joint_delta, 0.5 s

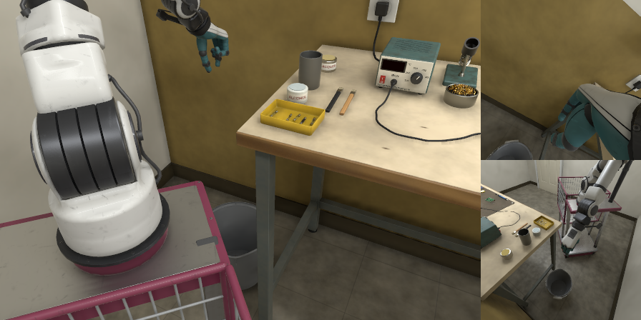R joints -4 34 -37 114 51 4 -22, 811 -392 906, 1 -2 -100, 64 -76 2, 15, tips 15 26 124, 15 68 126, 6 44 74, -10 40 66. Camera -194 -189 1320, 78 -21 -60, -29 -96 -4

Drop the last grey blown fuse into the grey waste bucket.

R459385373546416579474501t500499500i499500500m500500499r500501500
